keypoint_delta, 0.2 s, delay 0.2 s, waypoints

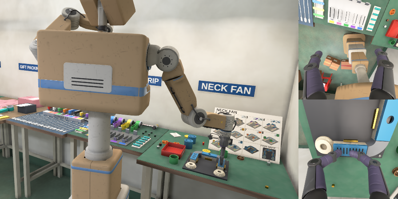R 433 508 1033, 0 100 -2, 41 2 91, 16, tips 0 -23 143, 0 9 141. L -259 100 1282, 0 100 0, 99 0 -16, 126, tips 0 75 146, 0 -74 147. Base. Camera 558, 1 18 98, 100 -7 0

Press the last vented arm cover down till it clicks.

R499508502490502483512500527t500493505i500519506 L501500501500500500500500500 B500500500
